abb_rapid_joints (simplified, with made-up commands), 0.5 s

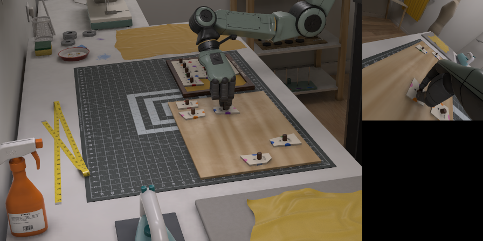R joints 30 23 80 38 -103 -86, 575 -148 38, 0 0 -100, 43 90 0, 0, tips 20 42 148, 22 69 150, 8 52 83, -13 49 74. Torso joints 779. Base. Camera 1790 1010 795, -60 -67 -44, -73 68 -5
MoveAbsJ [30.2,22.5,79.6,37.9,-102.6,-86.2], v10, fine, tool0;
g_MoveTo 0.0;
Set_thumb [19.6,42.4,148.3];
Set_index [21.9,68.5,149.8];
Set_middle [7.9,52.4,83.2];
Set_ring [-13.4,48.5,73.8];
Set_torso [779.2];
Set_base [0.0,0.0,0.0];

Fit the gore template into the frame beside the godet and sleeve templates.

MoveAbsJ [30.5,22.2,82.5,38.4,-103.9,-84.2], v30, fine, tool0;
Set_thumb [20.7,52.1,145.2];
Set_index [23.4,59.3,146.5];
Set_middle [7.9,52.6,76.8];
Set_ring [-13.4,49.8,68.9];
